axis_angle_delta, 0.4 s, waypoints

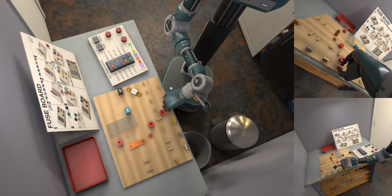R 510 -129 35, 4 -4 -100, 66 -75 6, 6, tips 15 32 124, 16 62 125, 6 43 74, -10 40 66, -21 39 60. Base. Camera 839 -220 1045, -32 -3 -95, -33 94 8

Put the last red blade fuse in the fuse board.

position: 0.0 0.0 -0.3; gripper: 0.2; thumb: 0.0 0.4 0.0; index: 0.0 -0.4 0.0; middle: 0.0 0.0 0.0; ring: 0.0 0.0 0.0; little: 0.0 0.0 0.0
base: 0.0 0.0 0.0
